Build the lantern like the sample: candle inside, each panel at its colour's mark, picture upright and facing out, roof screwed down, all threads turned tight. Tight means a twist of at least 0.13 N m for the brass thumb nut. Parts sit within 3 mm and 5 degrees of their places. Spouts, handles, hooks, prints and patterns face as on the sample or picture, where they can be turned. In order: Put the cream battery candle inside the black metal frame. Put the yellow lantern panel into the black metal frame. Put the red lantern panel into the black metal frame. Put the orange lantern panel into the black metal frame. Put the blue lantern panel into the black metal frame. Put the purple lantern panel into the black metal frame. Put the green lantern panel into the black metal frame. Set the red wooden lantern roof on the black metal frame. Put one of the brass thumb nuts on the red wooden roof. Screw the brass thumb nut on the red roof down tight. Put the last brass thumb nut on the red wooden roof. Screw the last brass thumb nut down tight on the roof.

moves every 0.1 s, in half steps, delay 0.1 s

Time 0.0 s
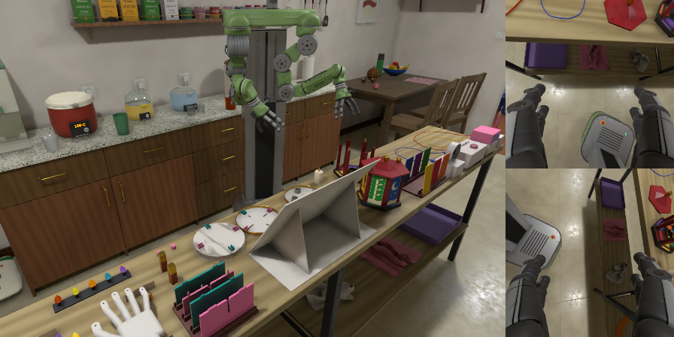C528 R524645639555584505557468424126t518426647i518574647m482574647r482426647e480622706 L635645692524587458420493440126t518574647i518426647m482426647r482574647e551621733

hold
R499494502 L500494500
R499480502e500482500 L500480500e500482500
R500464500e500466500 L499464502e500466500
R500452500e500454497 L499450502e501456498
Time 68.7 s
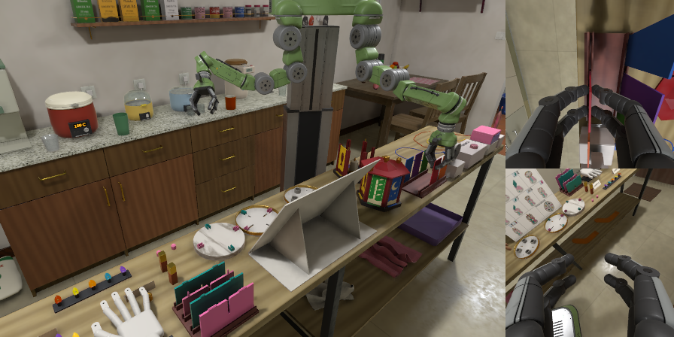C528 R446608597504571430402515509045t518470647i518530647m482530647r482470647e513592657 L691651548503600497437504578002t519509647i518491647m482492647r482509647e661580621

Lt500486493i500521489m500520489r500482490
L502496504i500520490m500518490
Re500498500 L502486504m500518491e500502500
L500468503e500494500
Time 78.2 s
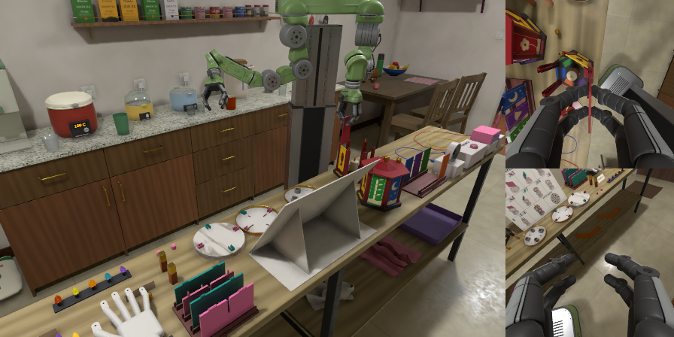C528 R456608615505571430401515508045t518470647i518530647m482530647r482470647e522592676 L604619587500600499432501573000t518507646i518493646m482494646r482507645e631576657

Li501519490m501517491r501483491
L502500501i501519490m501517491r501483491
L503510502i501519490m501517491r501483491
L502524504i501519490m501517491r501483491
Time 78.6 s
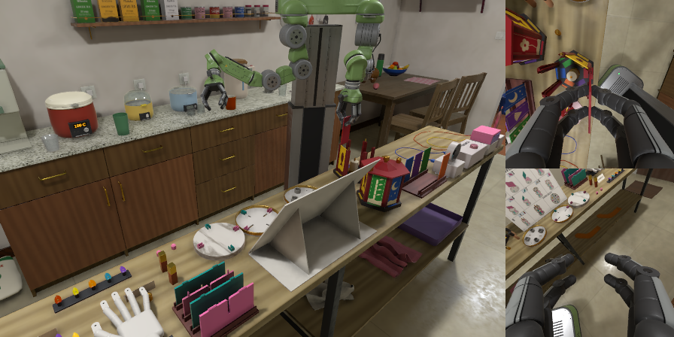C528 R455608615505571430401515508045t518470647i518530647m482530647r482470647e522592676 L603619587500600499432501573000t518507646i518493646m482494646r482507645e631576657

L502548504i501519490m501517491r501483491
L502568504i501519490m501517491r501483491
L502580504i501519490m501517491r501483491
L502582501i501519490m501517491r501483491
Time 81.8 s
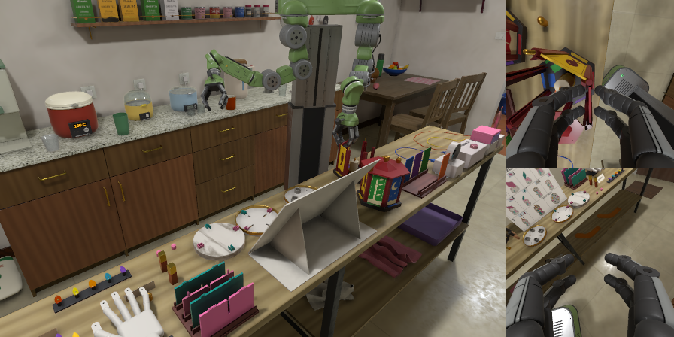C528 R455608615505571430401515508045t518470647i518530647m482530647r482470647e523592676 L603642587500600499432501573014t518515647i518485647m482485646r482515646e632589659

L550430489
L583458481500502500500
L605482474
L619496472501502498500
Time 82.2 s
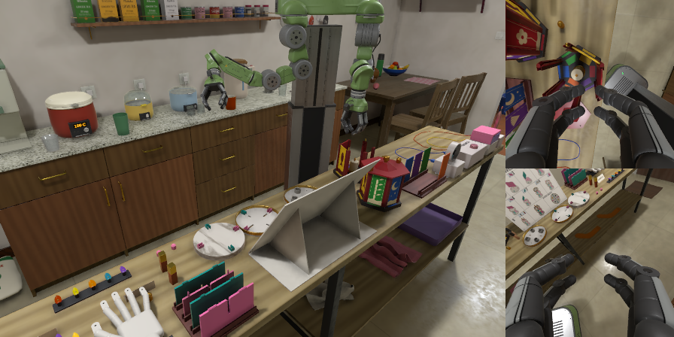C528 R455608615505571430401515508045t518470647i518530647m482530647r482470647e523592676 L616627584500600499433501574014t518515647i518485647m482485646r482515646e638581657

L620498471500502497500
L623500470498502499500
L620498471498502499500
L620500471500504497500
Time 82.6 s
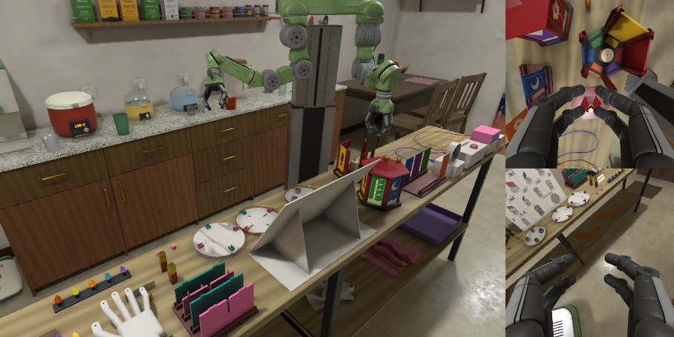C528 R456608615505571430401515508045t518470647i518530647m482530647r482470647e522592676 L641627577500600499434501575014t518515647i518485647m482485646r482515646e646581652

L620498471
L620498471497502498500
L620500471497502498500
L622500472
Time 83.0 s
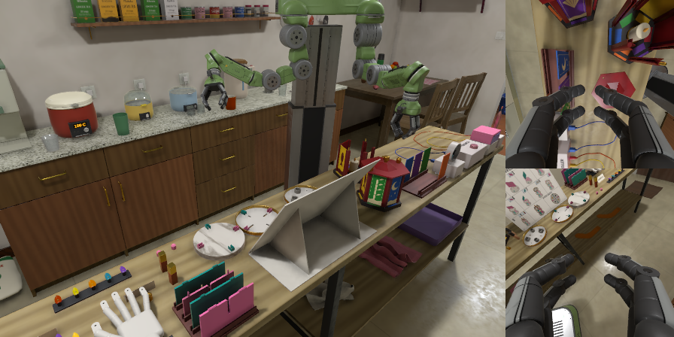C528 R455608615505571430401515508045t518470647i518530647m482530647r482470647e522592676 L663627571501600499435501576014t518515647i518485647m482485646r482515646e654580647

L623498470498502499500
L620498471498502499500
L617500471498504496500
L605514474
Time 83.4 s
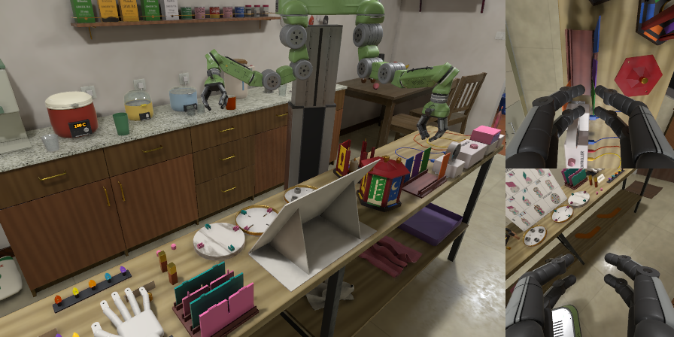C528 R456608615505571430401515508045t518470647i518530647m482530647r482470647e522592676 L691627564501600499437501577014t518515647i518485647m482485646r482515646e669574636

L585530478r500500501
L554548487
L524554495
L506540499
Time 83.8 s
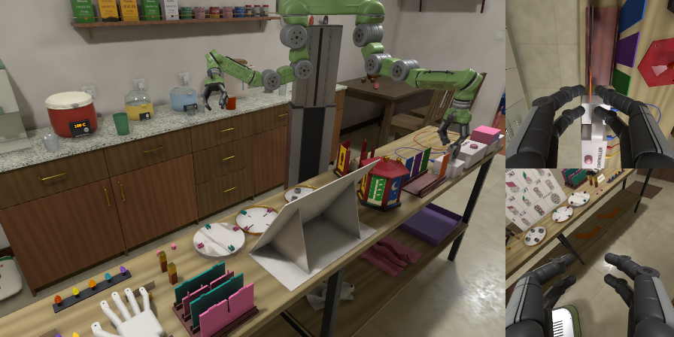C528 R456608615505571430401515508045t518470647i518530647m482530647r482470647e522592676 L706633560502600499437502578014t518515647i518485647m482485646r482515647e675572632

L500516500
L499504502
L498502503
hold
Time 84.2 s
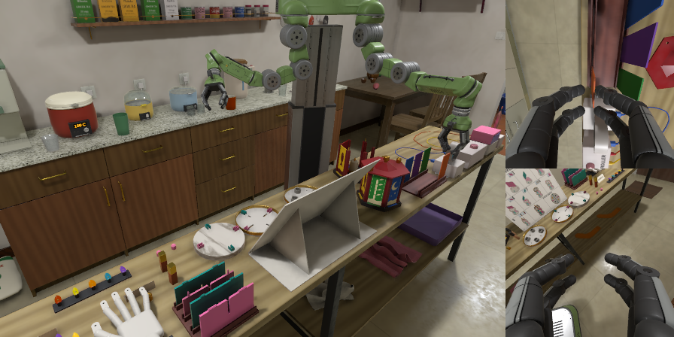C528 R456608615505571430401515508045t518470647i518530647m482530647r482470647e522592676 L707639559502600498437503578014t518515647i518485647m482485646r482515647e676574632

hold
hold
hold
L498498503
hold
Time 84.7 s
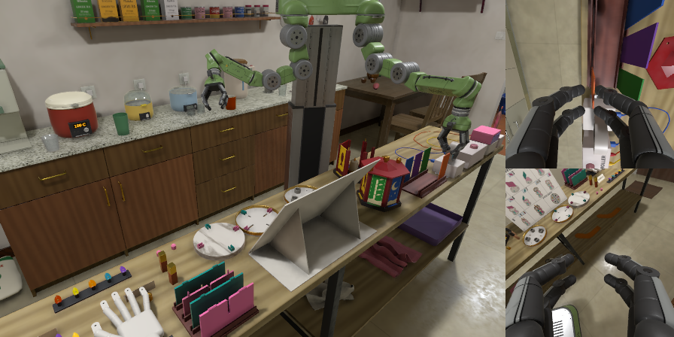C528 R456608615505571430401515508045t518470647i518530647m482530647r482470647e522592676 L707639559502600498437503578014t518515647i518485647m482485646r482515647e675575632

hold
hold
L496510505
L493524507497500500500
L494542508
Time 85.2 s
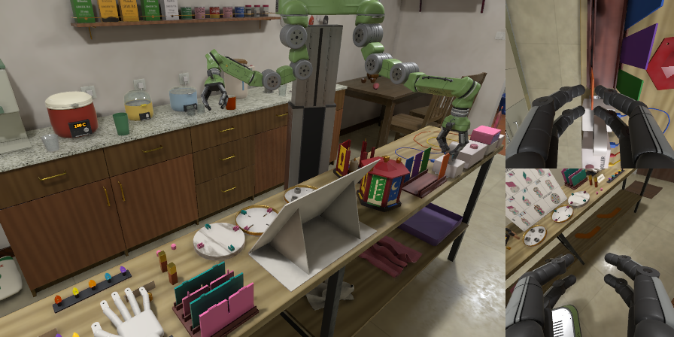C528 R456608615505571430401515508045t518470647i518530647m482530647r482470647e522592676 L706640560502600498437503578014t518515647i518485647m482485646r482515647e675575632

L498550506
L499546504
L500534503
L500516500
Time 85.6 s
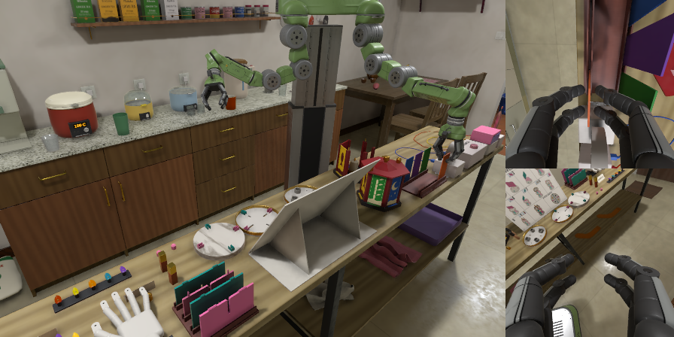C528 R456608615505571430401515508045t518470647i518530647m482530647r482470647e522592676 L706650560502600497437504578014t518515647i518485647m482485646r482515647e675579633

hold
L500498503
hold
Lt500497500i500503500m500502500r500496500
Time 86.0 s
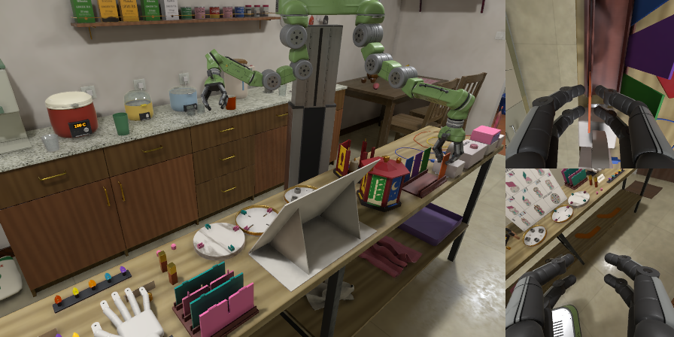C528 R456608615505571430401515508045t518470647i518530647m482530647r482470647e522592676 L706651560502600497437504578014t518515647i518485647m482485646r482515647e675580633

Lt500495500i500505500m500504500r500494500
Lt500495500i500505500m500504500
Lt500495500i500505500m500504500r500494499
Lt500495500i500505500m500504500r500494499
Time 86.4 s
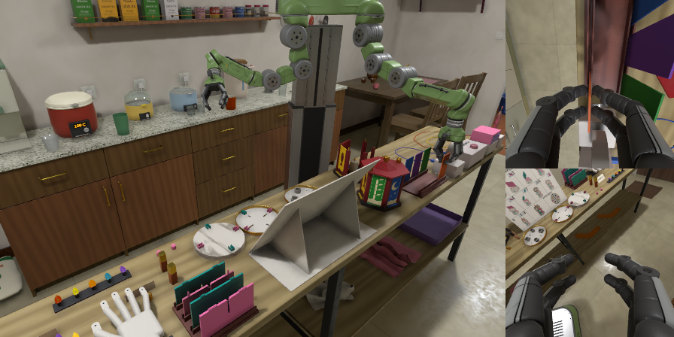C528 R456608615505571430401515508045t518470647i518530647m482530647r482470647e522592676 L706651560502600497437504578003t518509647i518490647m482489646r482509647e675580633

Lt500495500i500505500m500504500r500495500
Lt500500499i500501500m500502500r500499500
Lt500495498i500509496m500507497r500493497
Lt500490495i500516492m500514493r500486492
Lt500486493i500521489m500519490r500480489
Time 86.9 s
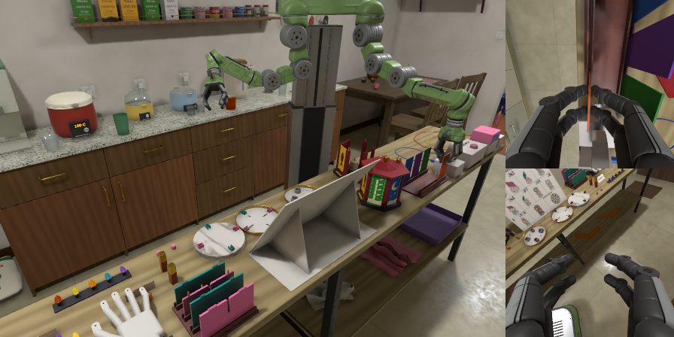C528 R456608615505571430401515508045t518470647i518530647m482530647r482470647e522592676 L706651560502600497437504578000t518507647i518492647m482491646r482507647e675580633

L500496503
L500482503
L500464503r500482490
L500430503
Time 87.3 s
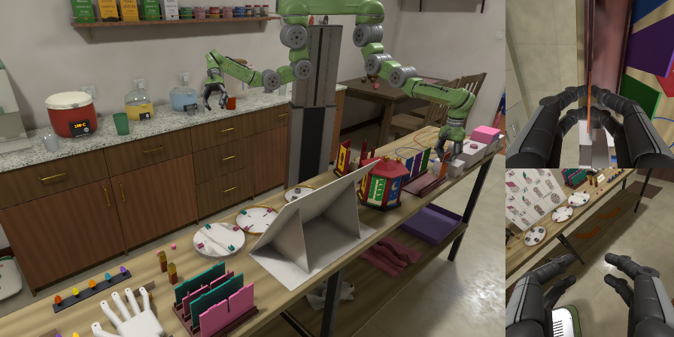C528 R456608615505571430401515508045t518470647i518530647m482530647r482470647e522592676 L706649560502600497437504578000t518506646i518492647m482492646r482506646e675580633

L499402504
L495388504502504501500
L486388505502510501500
L462406512503532500500
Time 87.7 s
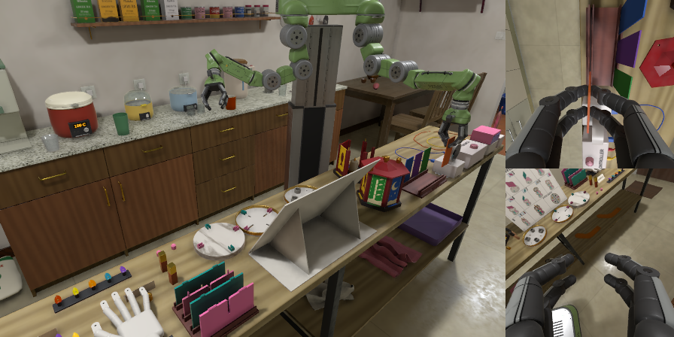C528 R456608615505571430401515508045t518470647i518530647m482530647r482470647e522592676 L705627560502600496440504580000t518506646i518492647m482492646r482505646e674571634

L436434520503556500500
L406458528504580501500
L385472533504596501500
L375478536506604499500
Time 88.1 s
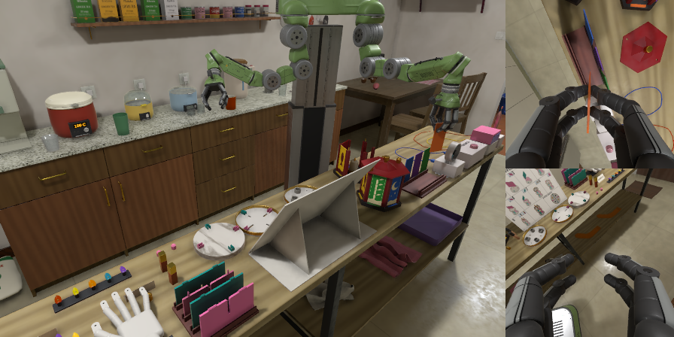C528 R456608615505571430401515508045t518470647i518530647m482530647r482470647e522592676 L690617564502600497479503598000t518506646i518492647m482492646r482505646e668570637

L375480536506604499500
L377480534504606501500e446496530
Re497508498 L377482534503606502500e448480534
L378480535503606502500
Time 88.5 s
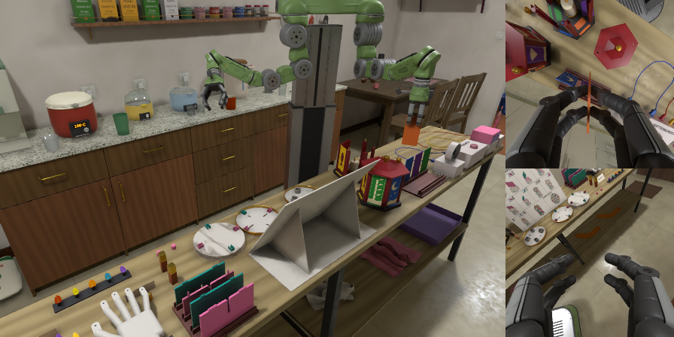C528 R455608615505571430401515508045t518470647i518530647m482530647r482470647e523591676 L664612571501600498552501586000t518506646i518492647m482492646r482505646e656573645

L383484536504602501500
L403484529504584501500
Re500502500 L426490521503564502500e472484512
L455494514503540502500
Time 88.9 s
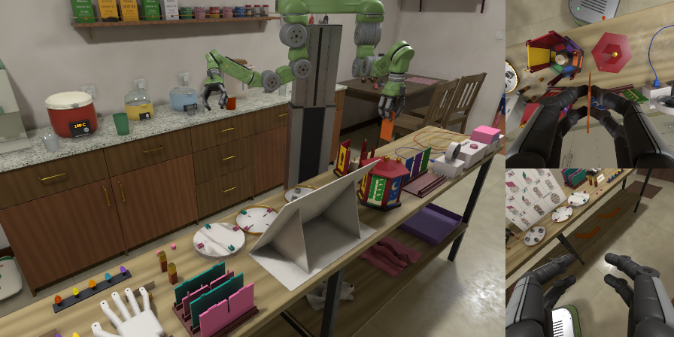C528 R455608615505571430401515508045t518470647i518530647m482530647r482470647e522593676 L642609577501600499593500536000t518506646i518492647m482492646r482505646e646571650

L479496509502520501500
L494498505500508503500
hold
hold
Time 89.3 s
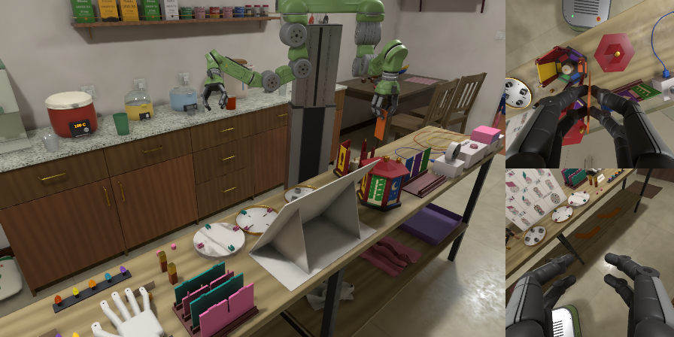C528 R456608615505571430401515508045t518470647i518530647m482530647r482470647e522593676 L637608578499600500597501522000t518506646i518492647m482492646r482505646e644569652

hold
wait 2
L503500502
L505500504
hold
